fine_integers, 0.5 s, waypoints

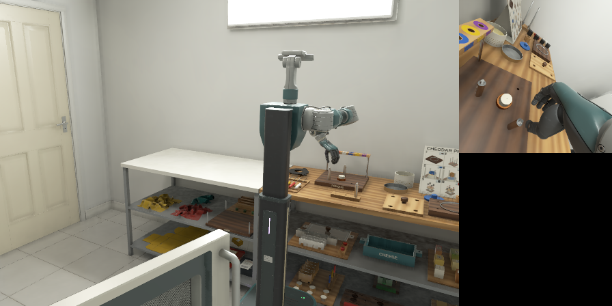R 570 -111 955, -2 -7 -100, -27 -96 7, 34, tips 15 23 125, 21 71 125, 4 71 125, -12 71 122, -28 73 110. Base. Camera -1619 -612 1523, 84 48 -23, 50 -87 1
56996,-11115,95541,30400,-4211,-102,3371,1503,2252,12464,2090,7128,12519,420,7118,12526,-1233,7126,12165,-2765,7330,10965,0,0,0

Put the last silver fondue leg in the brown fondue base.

42698,-25192,95047,29168,-9545,-294,3423,1520,2247,12467,2091,7031,12518,428,7128,12523,-1226,7119,12160,-2764,7383,10968,-4,0,-1
